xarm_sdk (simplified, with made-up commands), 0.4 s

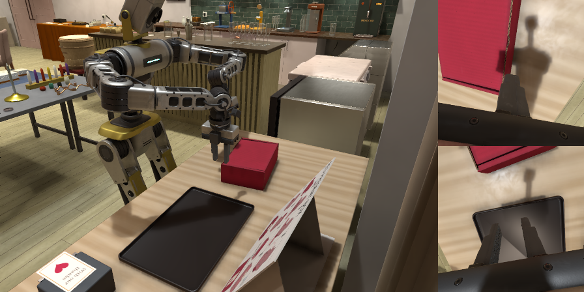R 503 -182 941, -1 8 -100, 100 1 -1, 30. L 410 73 937, 24 3 -97, -97 -1 -24, 0. Base. Camera 915 -1005 1445, -41 80 -45, 89 46 0
right.set_servo_cartesian([503.3, -181.9, 941.3, -179.6, -4.5, 90.4])
right.set_gripper_position(235)
left.set_servo_cartesian([409.8, 72.6, 936.6, -165.9, 1.3, -89.3])
left.set_gripper_position(0)
base.move(0.0, 0.0, 0.0)

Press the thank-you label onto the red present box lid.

right.set_servo_cartesian([504.5, -181.1, 941.1, -179.6, -4.6, 90.4])
left.set_servo_cartesian([410.4, 73.7, 935.8, -165.9, 1.4, -89.3])
base.move(-20.6, 1.2, -2.5)
